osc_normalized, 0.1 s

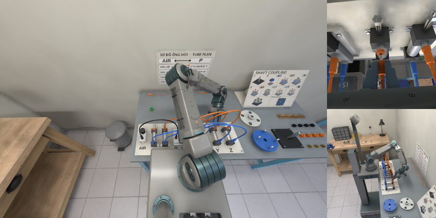R 340 -209 98, -70 0 -71, 2 -100 -2, 12. Base. Head 0 54. Camera -4 150 760, 58 0 -81, 0 -100 0

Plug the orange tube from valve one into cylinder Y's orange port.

[-0.001, 0.000, -0.019, 0.000, 0.000, 0.000, 0.99, 0.000, 0.000, 0.000, 0.000, 0.000]
